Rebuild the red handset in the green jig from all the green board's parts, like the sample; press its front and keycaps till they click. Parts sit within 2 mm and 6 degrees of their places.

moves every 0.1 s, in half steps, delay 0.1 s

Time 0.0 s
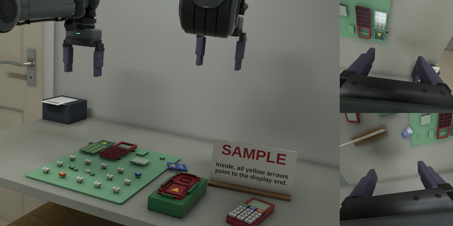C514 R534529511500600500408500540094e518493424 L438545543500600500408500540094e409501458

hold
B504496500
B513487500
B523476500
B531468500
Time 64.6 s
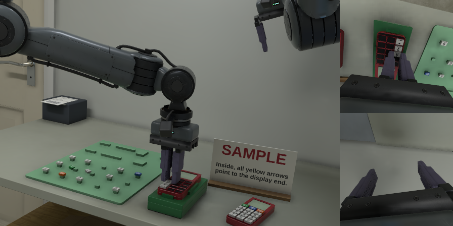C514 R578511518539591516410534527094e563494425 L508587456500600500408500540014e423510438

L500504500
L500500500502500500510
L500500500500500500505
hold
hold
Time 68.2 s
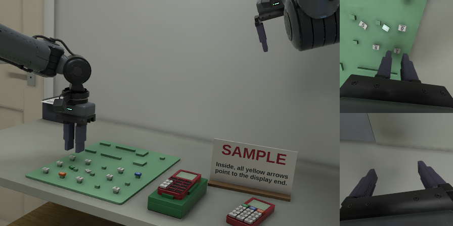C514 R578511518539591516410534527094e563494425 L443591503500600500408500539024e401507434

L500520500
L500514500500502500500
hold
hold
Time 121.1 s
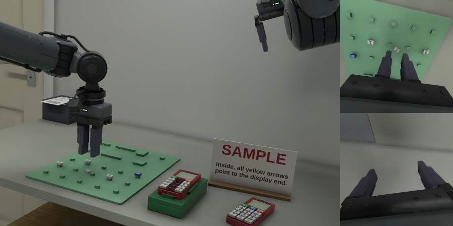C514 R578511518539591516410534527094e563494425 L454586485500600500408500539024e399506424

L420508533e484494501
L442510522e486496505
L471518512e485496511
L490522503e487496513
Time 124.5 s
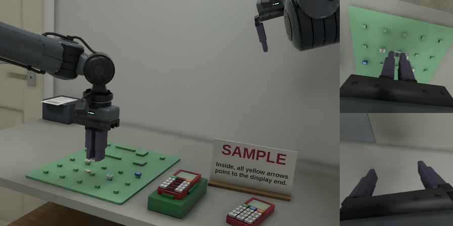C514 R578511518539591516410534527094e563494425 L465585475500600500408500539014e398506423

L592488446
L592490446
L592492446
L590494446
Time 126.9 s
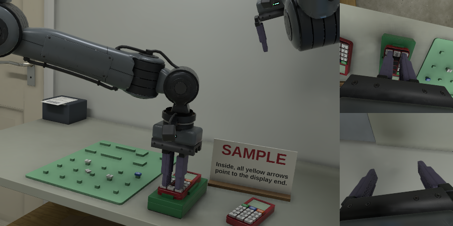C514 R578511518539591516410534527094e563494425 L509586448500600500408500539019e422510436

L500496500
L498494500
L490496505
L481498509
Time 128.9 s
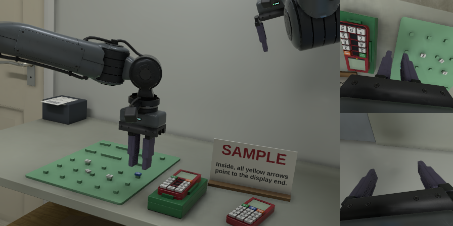C514 R578511518539591516410534527094e563494425 L488584467500600500408500540024e410509432

L425506573
L425506573
L423508571500498500500
L423512569e493500512
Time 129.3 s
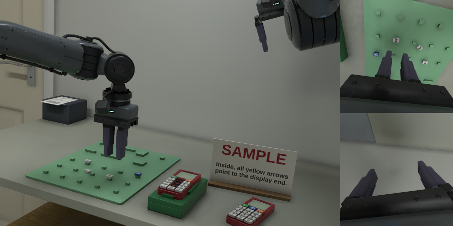C514 R578511518539591516410534527094e563494425 L471585483500600500408500540024e406508428

L427512567e493500522
L440510560e495500520
L457512539e495500516
L479518521e491500517
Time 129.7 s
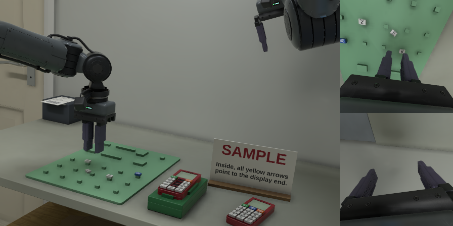C514 R578511518539591516410534527094e563494425 L456588496501600500408501539024e406508431

L493522508e489498515
L500514500
hold
hold
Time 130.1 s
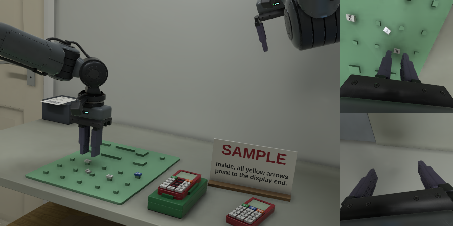C514 R578511518539591516410534527094e563494425 L455591498500600499408500539024e404508434

L500510500502500500500
L500522500
L500520500
L500512500
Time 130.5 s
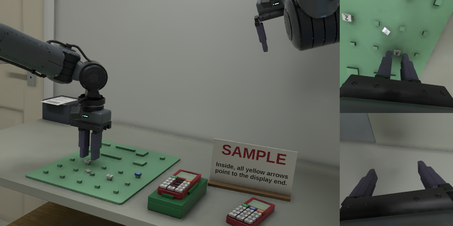C514 R578511518539591516410534527094e563494425 L455594498500600500408500539024e403508435

L500506500
hold
hold
L500500500500500500485
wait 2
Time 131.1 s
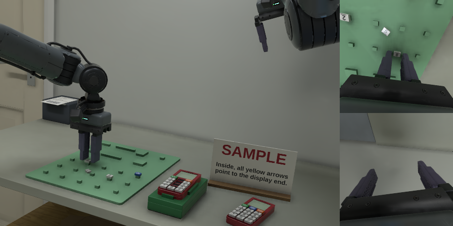C514 R578511518539591516410534527094e563494425 L455595498500600500408500539024e403507436

hold
hold
hold
L500498500
L500486500500500500494
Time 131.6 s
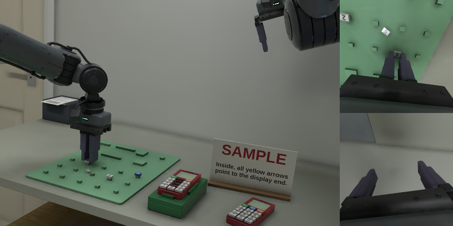C514 R578511518539591516410534527094e563494425 L455595498500600500408500539014e403507436

L504474496
L521474481
L542476465
L562478448
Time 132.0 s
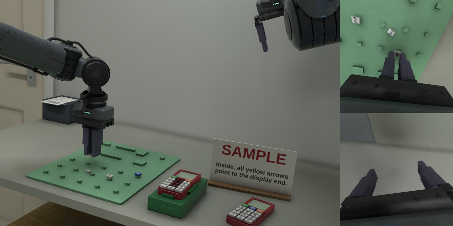C514 R578511518539591516410534527094e563494425 L458590496500600501408500539014e404508433

L576478437
L583478433
L583480431
L583484431
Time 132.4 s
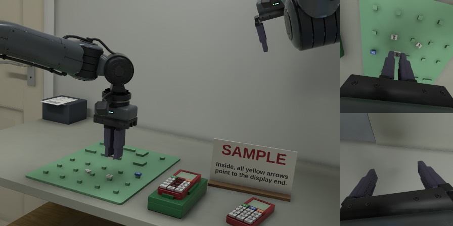C514 R578511518539591516410534527094e563494425 L474585482500600501408500539014e406508430

L585486432
L583488431
L583490431
L583492431
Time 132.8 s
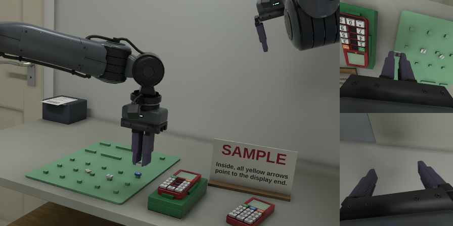C514 R578511518539591516410534527094e563494425 L493582466500600501408500539014e411509432

L581496433
L566498444
L549502461
L525512480
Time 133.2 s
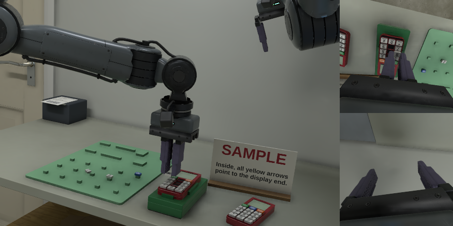C514 R578511518539591516410534527094e563494425 L509582453500600501408500539014e421510436

L507520492
L498516500
hold
L500500502500502500500
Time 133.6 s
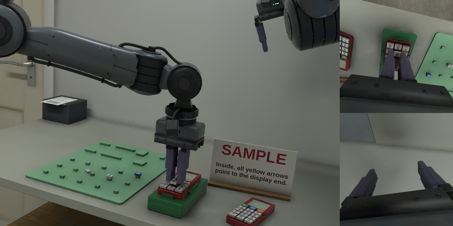C514 R578511518539591516410534527094e563494425 L511585451500600500408500539014e424510437

L500500500
L500502500
L500506500
L500508500
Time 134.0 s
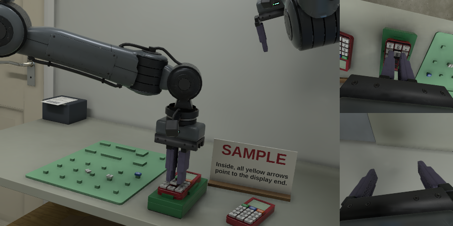C514 R578511518539591516410534527094e563494425 L511585451500600500408500540014e424510437

L500508500
L500504500500500500510
L500502500500500500505
hold
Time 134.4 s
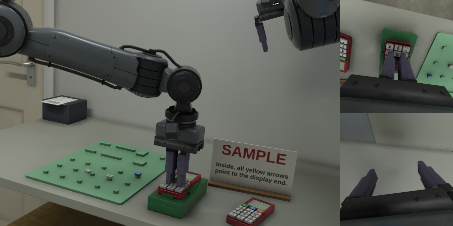C514 R578511518539591516410534527094e563494425 L511586451500600500408500540014e424510437

hold
hold
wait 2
L500496500
L498492502
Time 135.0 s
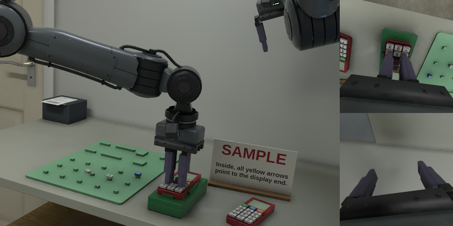C514 R578511518539591516410534527094e563494425 L511586451500600500408500540019e424510437

L490494505
L481500509
L483504507
L494506502
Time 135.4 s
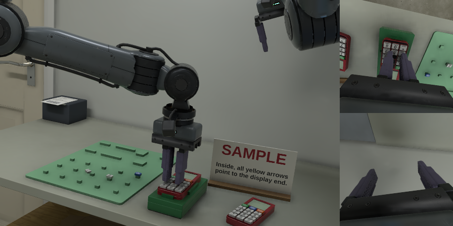C514 R578511518539591516410534527094e563494425 L509585452500600500408500540019e422510437

L502510500
L502512500
hold
L500510500
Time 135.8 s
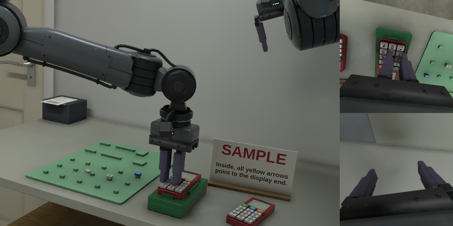C514 R578511518539591516410534527094e563494425 L508586453500600500408500540019e422510437

hold
hold
L500494500
L496480502500496500500
L477480514500486500497
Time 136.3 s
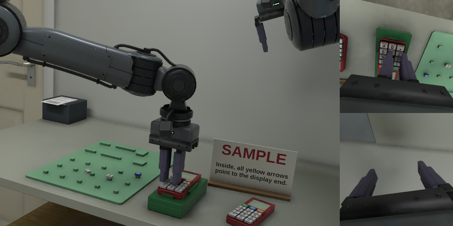C514 R578511518539591516410534527094e563494425 L508585453500600500408500540019e422510436

L452492529500472500500
L429500543500458500500
L414502552500448500500
L410506556502446500500
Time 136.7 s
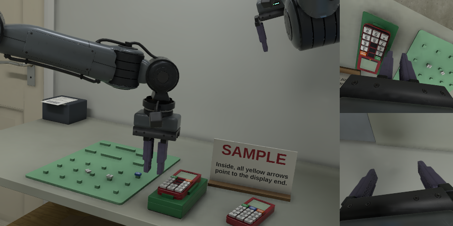C514 R578511518539591516410534527094e563494425 L496583460500600500401500515019e414510432

L410510556502446500500e456492471
L410512554500446500500e466492468
L410512554500446500500e481490461
L412514554500446502500e493492459
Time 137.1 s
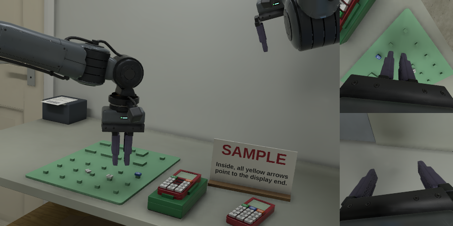C514 R578511518539591516410534527094e563494425 L476586473500600500404500474016e404508424

L416516552502448502500
L431518543502458500500
L450518531500470500500
L475520516500484500500
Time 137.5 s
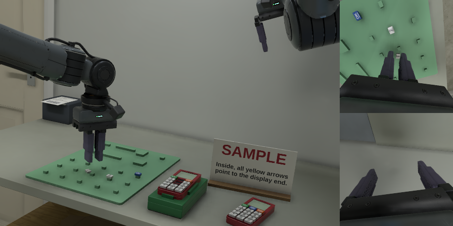C514 R578511518539591516410534527094e563494425 L459589483500600500419500442016e405506416

L492522505
L500514500
hold
L500500500
